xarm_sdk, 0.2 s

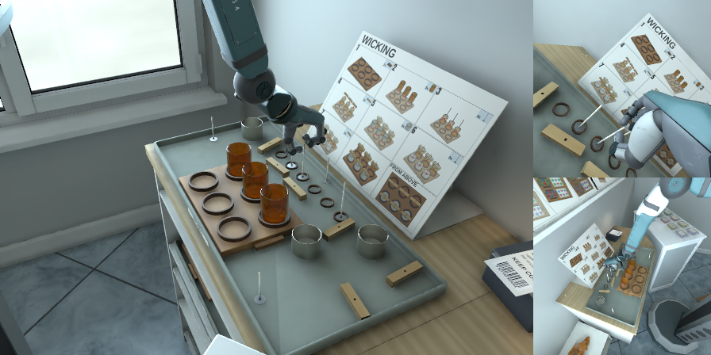R 623 243 79, 8 3 -100, 92 37 9, 6, tips 17 32 107, 18 62 108, 6 43 74. Camera 426 -598 627, 11 81 -58, 99 -13 0
arm.set_servo_cartesian([622.9, 243.2, 79.2, 175.1, 0.1, 112.0])
arm.set_gripper_position(51)
arm.move_thumb(17.5, 32.0, 106.6)
arm.move_index(18.3, 62.0, 107.7)
arm.move_middle(6.2, 43.4, 74.2)

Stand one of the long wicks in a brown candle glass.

arm.set_servo_cartesian([623.0, 243.3, 79.0, 175.0, 0.1, 112.0])
arm.set_gripper_position(3)
arm.move_thumb(17.5, 37.0, 106.6)
arm.move_index(18.2, 57.0, 107.7)
arm.move_middle(6.8, 43.6, 74.0)
